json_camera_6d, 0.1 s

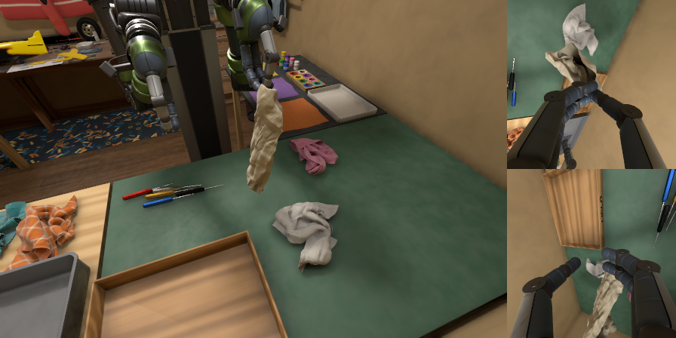R -170 -90 458, 19 94 29, -27 -24 93, 31, tips 0 -25 145, 12 23 146, -12 23 147. L 23 -175 467, 20 95 23, 51 10 -86, 0, tips 0 3 144, 12 0 145, -12 -6 148. Base. Camera 600, -4 -71 -70
{"right": {"position": [-0.170, -0.090, 0.458], "rotation": [-0.945, 0.255, -0.204, -0.266, -0.239, 0.934], "gripper": 0.031, "thumb": [0.000, -0.025, 0.145], "index": [0.012, 0.023, 0.146], "middle": [-0.012, 0.023, 0.147]}, "left": {"position": [0.023, -0.175, 0.467], "rotation": [0.840, -0.286, 0.462, 0.505, 0.099, -0.857], "gripper": 0.000, "thumb": [0.000, 0.003, 0.144], "index": [0.012, 0.000, 0.145], "middle": [-0.012, -0.006, 0.148]}, "base": [0.000, 0.000, 0.000]}

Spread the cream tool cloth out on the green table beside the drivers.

{"right": {"position": [-0.170, -0.090, 0.458], "rotation": [-0.945, 0.254, -0.204, -0.266, -0.239, 0.934], "gripper": 0.030, "thumb": [0.000, -0.025, 0.146], "index": [0.012, 0.023, 0.146], "middle": [-0.012, 0.023, 0.147]}, "left": {"position": [0.023, -0.175, 0.467], "rotation": [0.840, -0.286, 0.462, 0.505, 0.099, -0.858], "gripper": 0.000, "thumb": [0.000, -0.021, 0.128], "index": [0.012, 0.016, 0.136], "middle": [-0.012, 0.019, 0.134]}, "base": [0.000, 0.000, 0.000]}
